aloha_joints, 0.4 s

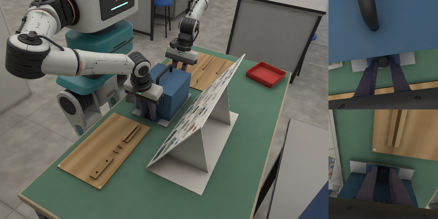R joints 99 52 -117 120 -89 56 -27, 381 -155 24, 0 26 -97, -100 -3 -1, 28. L joints 79 39 -93 117 81 -70 -10, 377 65 22, 0 -26 -97, -100 -3 1, 28. Torso joints 385. Base. Camera 769 -787 686, -35 68 -65, 87 50 5
[1.377, 0.680, -1.627, 2.035, 1.415, -1.223, -0.181, 0.22, 1.725, 0.910, -2.035, 2.096, -1.548, 0.985, -0.472, 0.22, 0.385, 0.000, 0.000, 0.000]

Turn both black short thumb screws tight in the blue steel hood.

[1.386, 0.723, -1.646, 2.083, 1.401, -1.208, -0.168, 0.21, 1.716, 0.926, -2.028, 2.059, -1.518, 0.996, -0.534, 0.21, 0.386, 0.000, 0.000, -0.001]
